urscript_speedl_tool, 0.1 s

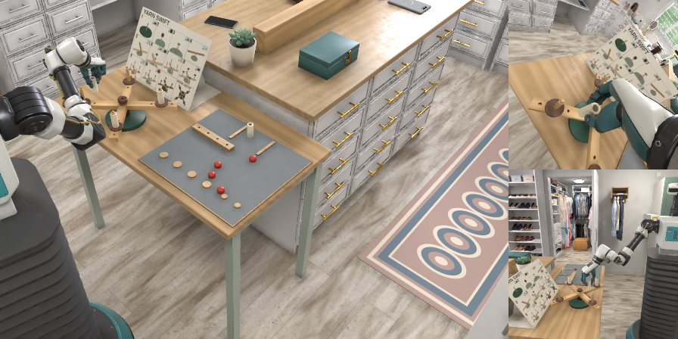R -579 1104 1635, 0 100 0, 25 0 97, 17, tips 15 30 124, 24 63 125, 7 60 125, -10 43 56, -22 42 51. Base. Camera 2088, 1 69 73, 100 -2 0

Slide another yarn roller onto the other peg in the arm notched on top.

speedl(in_tool([0.117, -0.013, -0.079, 0.01, 0.00, 0.41]), a=5)
rq_move(251)
set_thumb([0.000, 0.000, 0.000])
set_index([0.000, 0.000, 0.000])
set_middle([0.000, 0.000, 0.000])
set_ring([0.000, 0.000, 0.000])
set_little([0.000, 0.000, 0.000])
set_base([0.000, 0.000, 0.00])
